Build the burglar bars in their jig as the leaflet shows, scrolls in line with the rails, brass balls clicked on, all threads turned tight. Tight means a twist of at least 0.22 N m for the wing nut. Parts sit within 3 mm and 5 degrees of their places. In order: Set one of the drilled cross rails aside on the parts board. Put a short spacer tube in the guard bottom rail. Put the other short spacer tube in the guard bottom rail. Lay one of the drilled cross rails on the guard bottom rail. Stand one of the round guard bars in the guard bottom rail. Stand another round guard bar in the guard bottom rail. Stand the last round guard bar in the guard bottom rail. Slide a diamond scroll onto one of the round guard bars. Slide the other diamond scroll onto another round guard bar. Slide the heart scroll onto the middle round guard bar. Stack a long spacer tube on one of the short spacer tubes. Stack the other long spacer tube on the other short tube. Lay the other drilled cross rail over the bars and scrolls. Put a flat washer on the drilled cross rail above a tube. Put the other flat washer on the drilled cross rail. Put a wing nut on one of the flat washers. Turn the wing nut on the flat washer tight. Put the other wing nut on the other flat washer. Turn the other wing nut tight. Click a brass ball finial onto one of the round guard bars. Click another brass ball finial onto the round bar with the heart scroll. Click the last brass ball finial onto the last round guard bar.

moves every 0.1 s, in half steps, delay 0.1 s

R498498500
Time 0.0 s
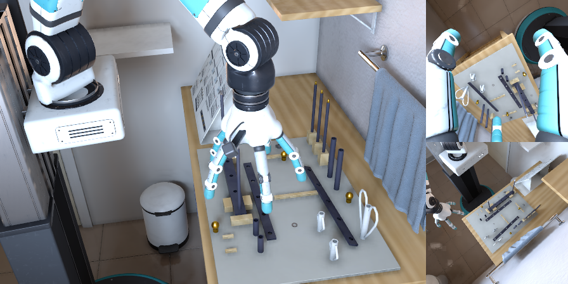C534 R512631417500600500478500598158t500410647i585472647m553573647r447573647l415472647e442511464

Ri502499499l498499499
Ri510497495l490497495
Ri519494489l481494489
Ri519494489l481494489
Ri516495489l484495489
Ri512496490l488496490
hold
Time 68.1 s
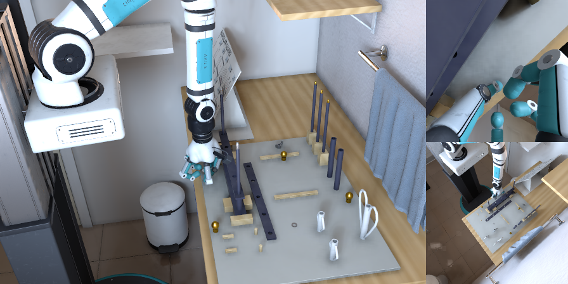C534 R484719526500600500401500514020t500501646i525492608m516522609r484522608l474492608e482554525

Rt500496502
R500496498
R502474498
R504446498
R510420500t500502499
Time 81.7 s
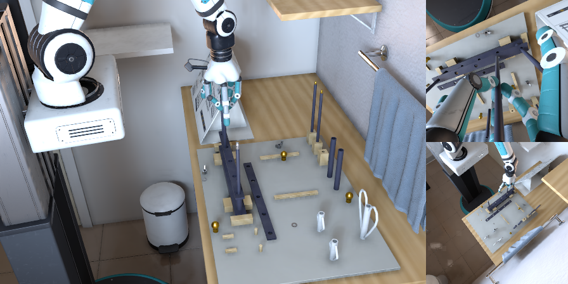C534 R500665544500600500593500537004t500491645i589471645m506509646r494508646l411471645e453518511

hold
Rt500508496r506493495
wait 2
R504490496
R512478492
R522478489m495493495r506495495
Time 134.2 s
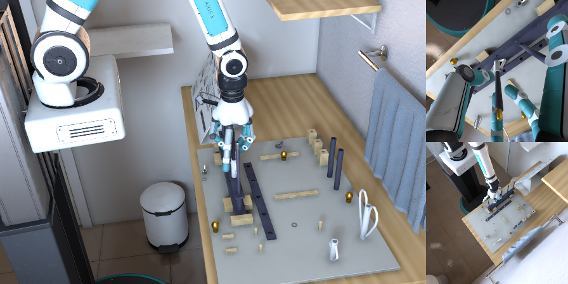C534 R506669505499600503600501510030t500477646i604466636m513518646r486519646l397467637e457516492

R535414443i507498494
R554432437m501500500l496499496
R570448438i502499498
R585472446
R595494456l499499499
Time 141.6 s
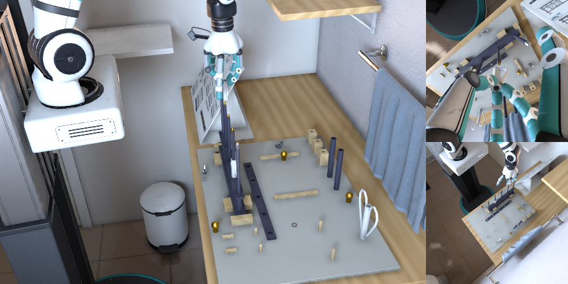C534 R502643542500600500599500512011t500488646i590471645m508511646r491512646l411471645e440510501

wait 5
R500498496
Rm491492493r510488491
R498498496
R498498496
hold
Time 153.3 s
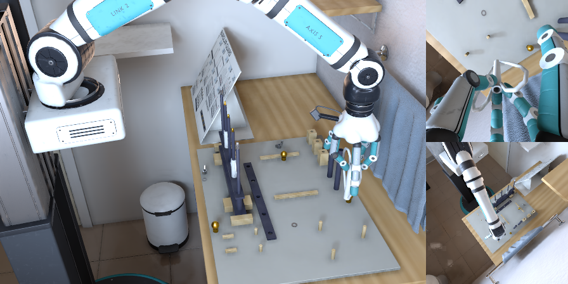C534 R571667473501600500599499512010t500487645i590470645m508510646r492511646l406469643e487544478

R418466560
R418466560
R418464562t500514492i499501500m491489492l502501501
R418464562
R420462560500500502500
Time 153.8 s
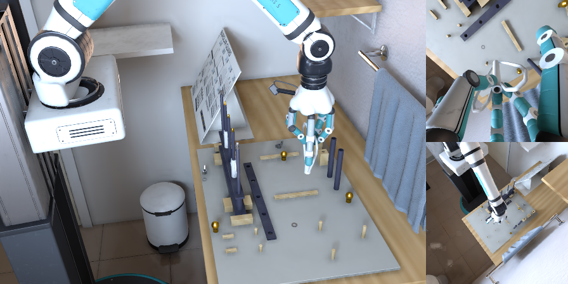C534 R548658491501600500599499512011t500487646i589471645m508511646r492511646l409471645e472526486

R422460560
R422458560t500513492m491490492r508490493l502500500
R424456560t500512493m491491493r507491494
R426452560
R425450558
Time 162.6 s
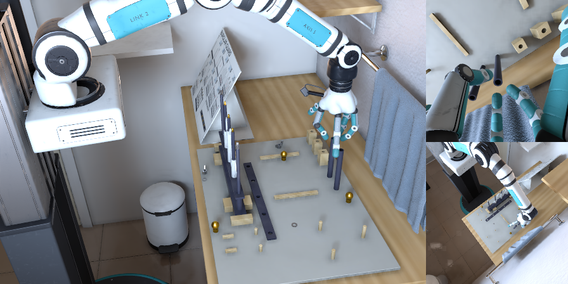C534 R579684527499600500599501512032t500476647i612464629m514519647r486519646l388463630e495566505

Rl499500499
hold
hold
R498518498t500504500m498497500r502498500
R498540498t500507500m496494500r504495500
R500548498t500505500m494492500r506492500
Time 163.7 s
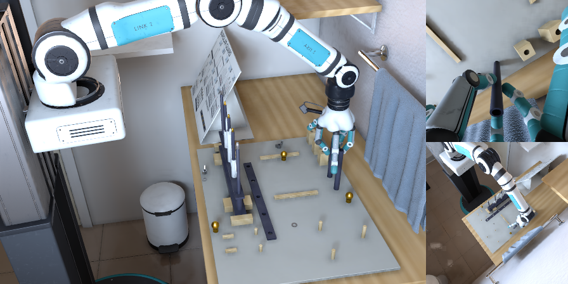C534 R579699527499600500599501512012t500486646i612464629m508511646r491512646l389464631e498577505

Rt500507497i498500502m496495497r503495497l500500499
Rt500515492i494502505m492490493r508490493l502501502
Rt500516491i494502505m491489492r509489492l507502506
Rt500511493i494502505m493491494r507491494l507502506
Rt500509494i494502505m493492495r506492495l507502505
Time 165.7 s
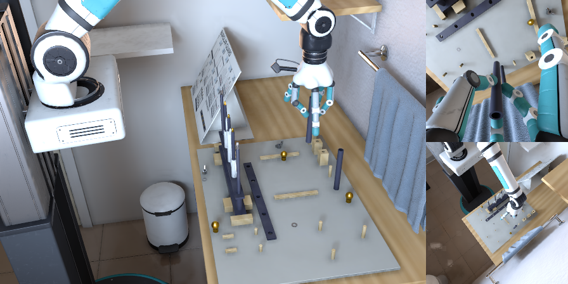C534 R552652511501600501596499528011t500487646i592470644m508510646r492512646l407470643e474528495

R421452454500492502500m493493494l503501501
R419454454500492500500m492493494r507491494l505501502
R419456454498492500500
R417460454498494502500
R415464454500494502500t500511493m492492494r508491493
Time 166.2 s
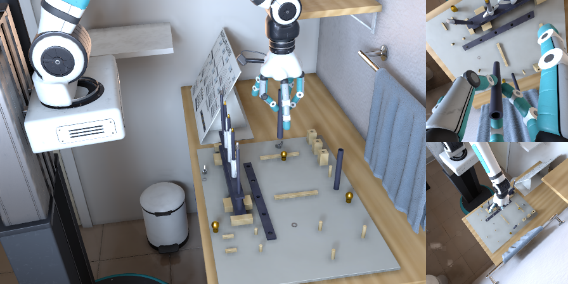C534 R531641499501600500594499534011t500487646i592470644m508510646r491512646l411471645e453513489

R413468456500494502500
R415472458
R429480466500498502500t500512493r508490493
R447488475m491491493r509489492
R472494487t500513493
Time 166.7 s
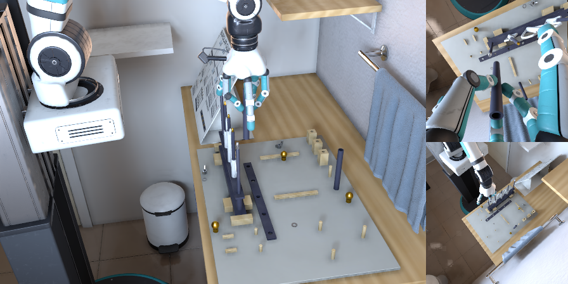C534 R511635490500600501593499537011t500487645i592470644m508510646r492512646l411471645e434506485

hold
hold
hold
Rt500511493m492492494r508490493
Rr508491493
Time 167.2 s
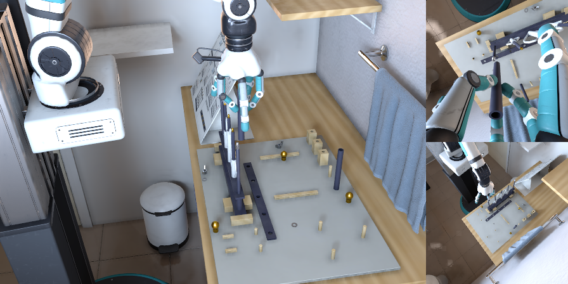C534 R510635489500600501593500537011t500487646i592470644m508510646r492512646l411471645e433506485

Rt500510494m493493495r508491494
hold
hold
R490496494500500498500
R484496490
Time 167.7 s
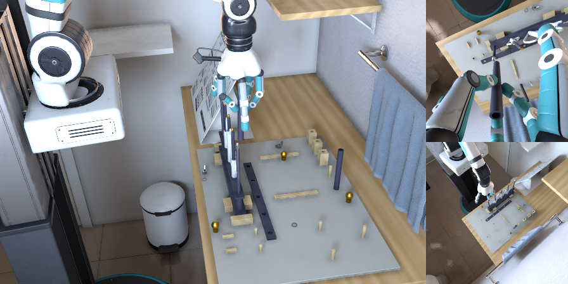C534 R510635489500600500593500537011t500487646i592470644m508511646r492512646l411471645e432506485

R484500490t500509495
R490504494
R496506496m493493495r507491494
R498510498m493494495
R498512498
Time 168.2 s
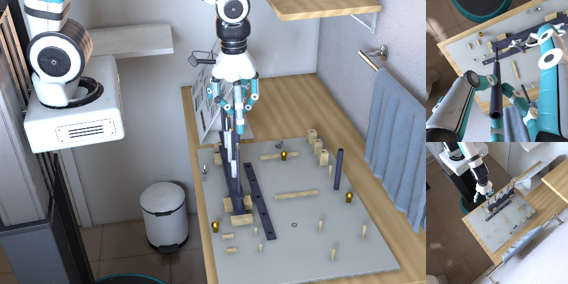C534 R507637488500600500593499537011t500487646i592470644m508511646r492512646l411471645e432506484

R498512498
hold
R500502498t500508495r507492494
R500498498500500498500
hold
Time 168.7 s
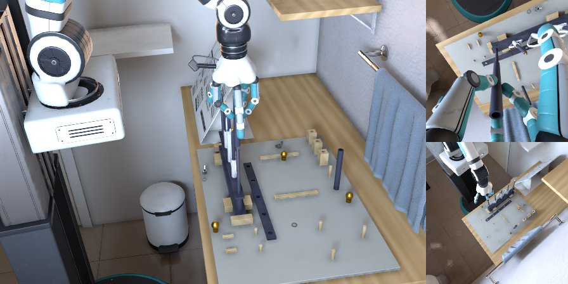C534 R508639488501600500593499537011t500487646i592470644m508511646r492512646l411471645e433506484

Rt500509495
Rt500511494m492493494r508491493
hold
Rr508490493
R498502498
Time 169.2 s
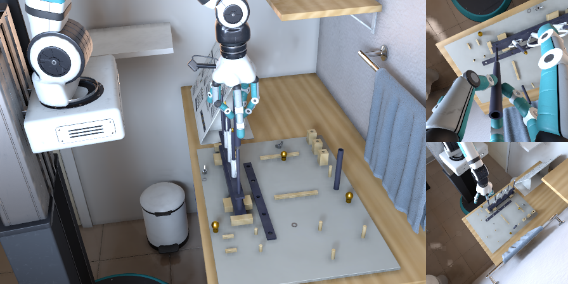C534 R508639488501600500593499537011t500487646i592470644m508510646r492511646l411471645e433506484

R498524498
R498548498r508491493
R500564498
R500572500
R498576500
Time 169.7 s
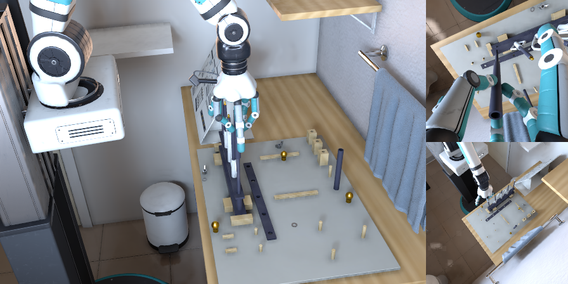C534 R508653488501600500593499537011t500487646i592470644m508510646r492511646l411471645e445509485

R498576498
R498576498
R498572498
R498558498
R498544498
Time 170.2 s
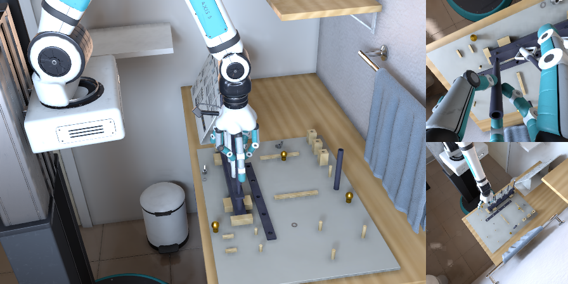C534 R508673488501600500593499537011t500487646i592470644m508510646r492511646l411471645e462519486

R498530498
R498518498
R498508498
hold
hold
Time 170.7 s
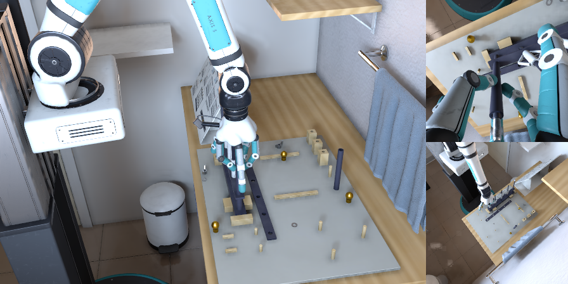C534 R508678488501600500593499537011t500487646i592470644m508511646r492512646l411471645e467522486

Rt499508495m494495496r506493495
R498500498t500503499m498498499r502497499
Rt500499500m500501500r500501500
R498494498
R498476498t500499500m500501500r500501500
R498454498m500501499r500501499
R498432498t500497499i501500499m502503499r498502499l498500499
R498414498t500492500i508498495m505507500r496505500l491497495
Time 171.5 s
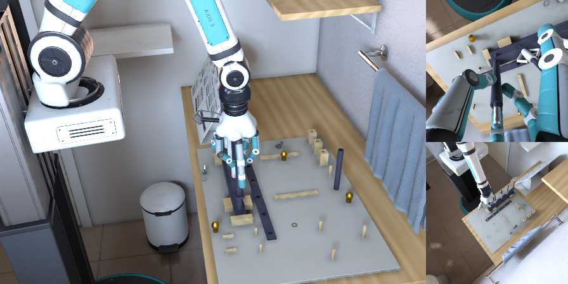C534 R507671488501600500593499537015t500485646i592470644m509512646r491513646l411471645e459516485

R500402498t500492500i513496492m505507500r495506501l487496493
R504400496500500502500i514495491m504505501l483494489
R514410492i512496491l486495490
R526430491i508498493l489496492
R550468497i504499496
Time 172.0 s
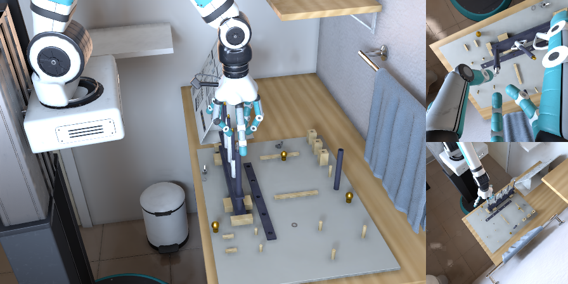C534 R510646487501600500593499537031t500477646i607465634m514519646r486519647l393465634e440508484

R570508504i503499498l496499497
R582536512
R587548520i504499497l499500499
R585552526i505499496
R583552528i504499496
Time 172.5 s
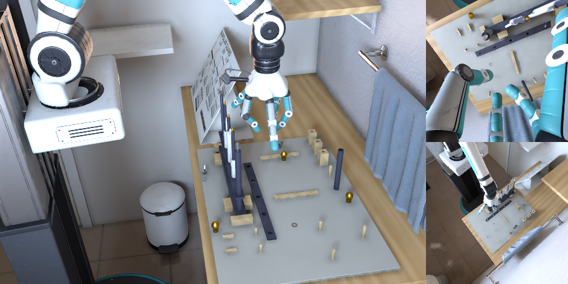C534 R533653491500600500593500537031t500477646i611464631m514519646r486519647l388464630e461518486

R583550530l498500498
R585548532
R585548534l497499497
R585548536
R583546536
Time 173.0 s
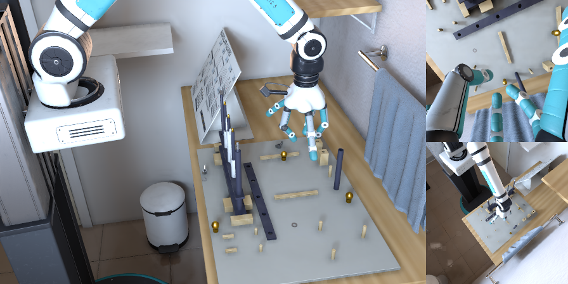C534 R554666499500600500593500537031t500477646i613464629m514519646r486519647l389464631e482536491

R583546538
R583546538
R577546536
R559542528
R537536519
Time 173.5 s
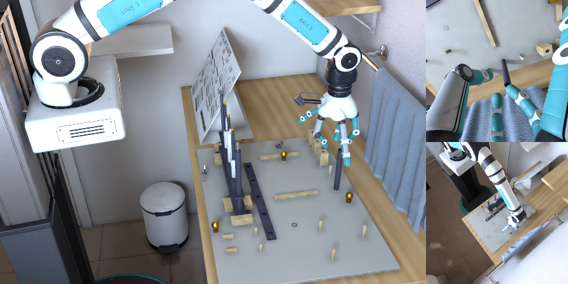C534 R577680510500600500593500537031t500477646i613464629m514519646r486519647l388464630e495560497

R516520508
R504504500
R500496498
R498498498500498500500
hold
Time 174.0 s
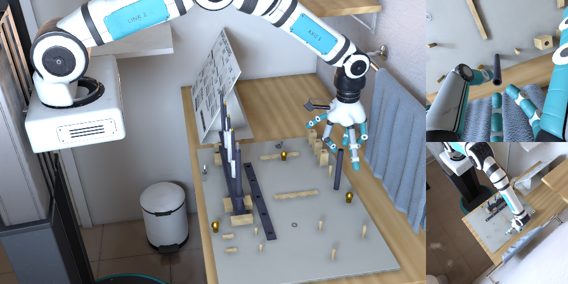C534 R580684512500600500593500537031t500477646i613464629m514519646r486519647l388464630e496564497

R498498498500500500500
hold
hold
R500518500t500501500m499499500r501498500l499500499
R500540500t500504500m497496500r503496500
R498550500t500508500m495493500r505493500
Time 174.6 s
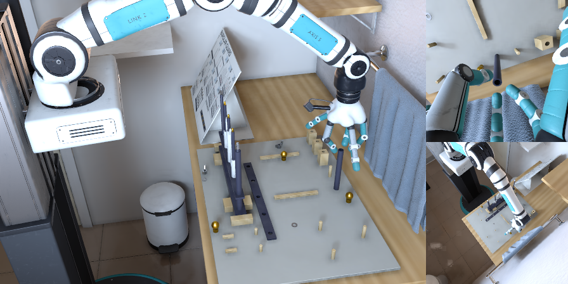C534 R581687512500600500593500538030t500477646i613464629m514519646r486519647l388464630e497568498

R498546498t500505500m497496500r503496500
R496542498t500504501m497496500r503495500l498499498
R498534498t500501500m499499499r501499499
R498518498t500508496i497500502m495493496r505493496l499500499
Rt500502500i500500501m499499500r501498500l498499498
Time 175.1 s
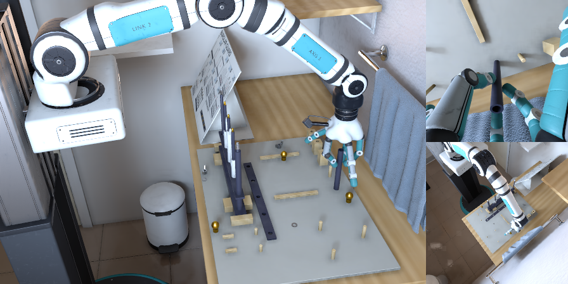C534 R580699512500600500593500538016t500484647i613464629m509513646r491513647l388464630e499575498

Rt500505498m498497499r502497499l499500499
Rt500514492i498501502m493490493r507490493l501500501
Rt500523484i494502505m488483486r513483486l505501504
Rt500520486m489484488r511485488l506502505
Rt500519487i494502505m490486489r510486489l506502505
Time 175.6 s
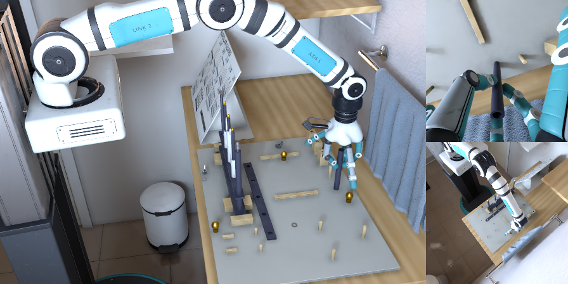C534 R580699512500600500593500538010t500487645i609465632m507511645r493510645l391464632e499575498

Rt500518488i494502505m490486490l506502505
Ri494502505l506502505
Rt500519487i494502504m490485489r510485489l506502504
R498496500i494502504
Rt500519488i493502504
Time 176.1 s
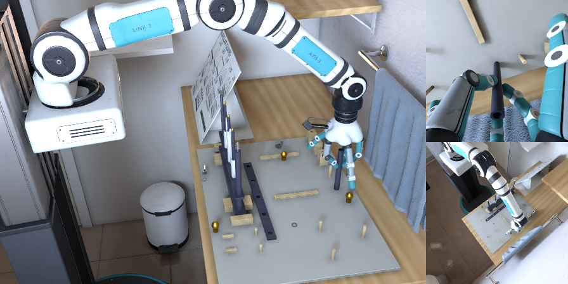C534 R580699512500600500593500538010t500487645i601467639m507511645r493510645l400467640e499575498

Ri493502504l505502503
Ri493502504r510486489l506502504
Ri494502503l506502504
hold
R498486498t500518488i497501501m491486490r510486490l501500500
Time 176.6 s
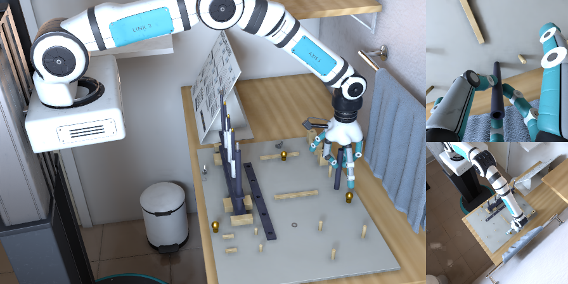C534 R580699512500600500593500538010t500487645i591470644m507511645r493510645l406470644e499575498

R498466498r509487490
R498444498t500517489
R498426500l502501501
R488416506500498500500l503501501
R470412515500492500500
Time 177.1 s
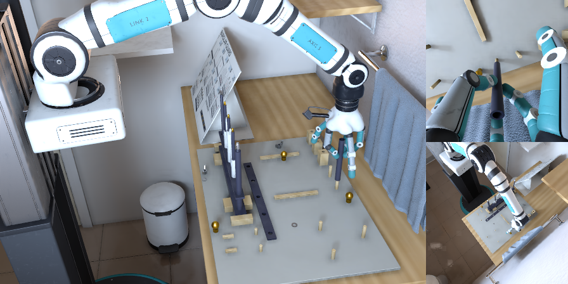C534 R580685512500600500593500538010t500487645i589471645m507511645r493510645l407470644e496563498

R451420527500488500500
R435434540500484500500r509487491l501500501
R423450546500480502500
R417460548500480502500
R417466548500482502500
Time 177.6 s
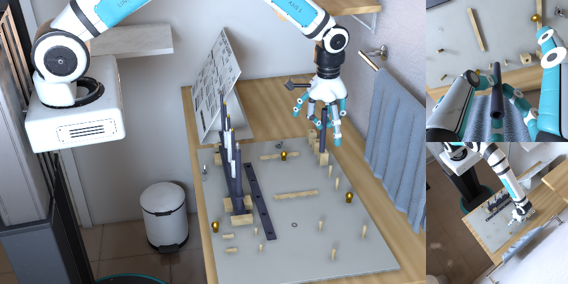C534 R564668522500600500586500551010t500487645i589471645m508511645r493511645l410471645e483541502

R415470550500482502500
R415470550500482500500
R415468548500482500500
R417466548502482502500m492487491l500500499
R417464548502484502500
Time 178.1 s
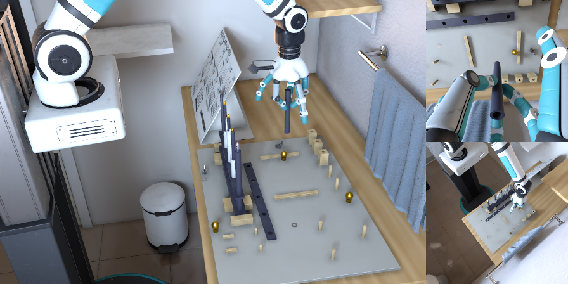C534 R541659537501600500576500565010t500487645i589471645m508511645r493511645l411471645e469527508

R417462546500486500500
R419458546500486500500
R421454546500488502500
R421452544500488502500
R423448542500490502500
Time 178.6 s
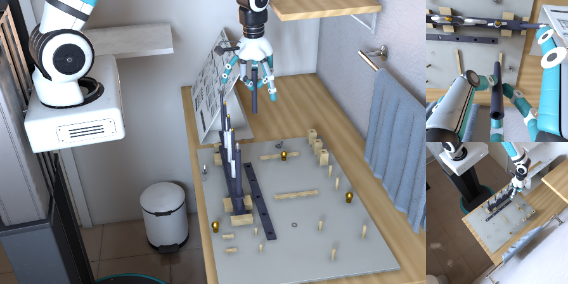C534 R519649550501600500567500574010t500487645i589471645m508511645r493511645l411471645e452517509

R425442540502492502500
R437446536502492502500
R451456525
R470470515500498500500
R486486504t500516490l500500501
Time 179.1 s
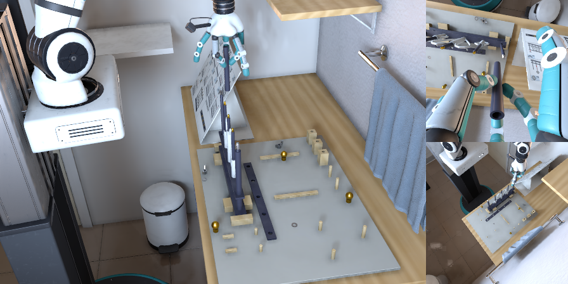C534 R501635561501600500562500579010t500487645i589471645m508511645r493511645l411471645e439511506

hold
hold
hold
hold
hold
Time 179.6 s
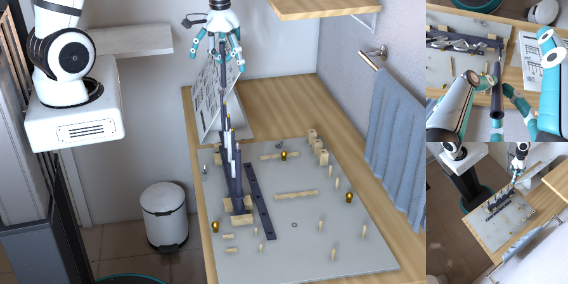C534 R501635561500600500561500579010t500487645i589471645m508511645r493510645l410471645e439511506

hold
R492496504
R486498508498500502500
R486500506
R492504500
R496508498r508488491l500500499
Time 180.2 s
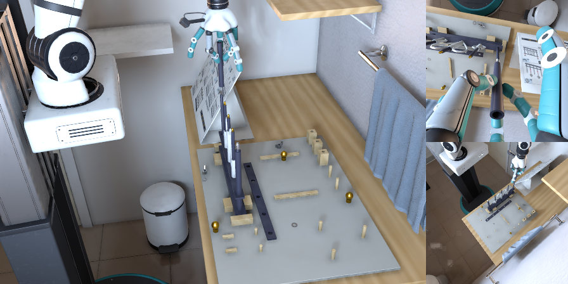C534 R499635563499600499561501579010t500487645i589471645m508511645r493510645l411471645e439511507

R498510498
R498512498
R498510498
R498504496
R500500496
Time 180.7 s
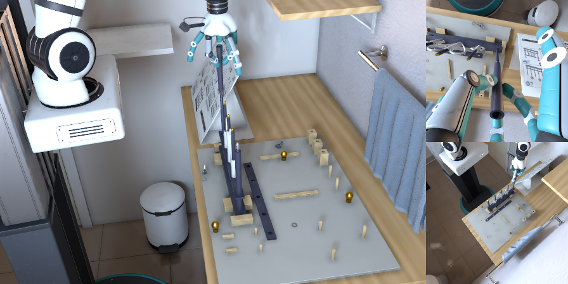C534 R499639563499600499561501579010t500487645i589471645m508511645r493510645l411471645e441512509

hold
hold
hold
R498522498
R498548498
